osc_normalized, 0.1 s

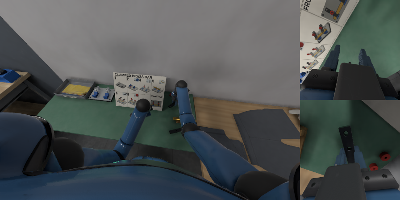R 621 -132 887, 1 0 -100, 73 69 1, 23. L 457 90 963, 35 1 -94, -85 -42 -32, 51. Base. Head 9 54. Camera 103 11 1621, 57 9 -81, 15 -99 0

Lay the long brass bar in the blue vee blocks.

[-0.011, -0.055, 0.053, -0.003, -0.016, -0.075, 1.00, 0.009, -0.032, -0.002, 0.011, 0.016, -0.014, -0.08, 0.000, 0.000, 0.000, 0.000, 0.000]
